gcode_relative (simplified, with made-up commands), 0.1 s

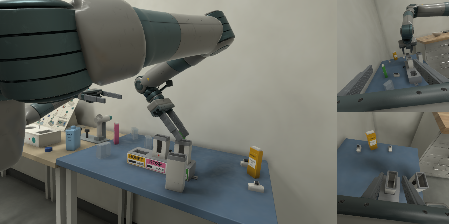R 588 -280 939, -2 -69 -73, -100 6 -2, 57. L 703 148 1039, 3 -100 -8, -99 -2 -10, 128. Base. Camera -88 -473 1130, 92 35 -14, 37 -93 7

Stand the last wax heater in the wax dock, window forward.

T1 G91 G1 X-13.8 Y3.4 Z12.9 A2.5 B0.1 C1.1 S56.8
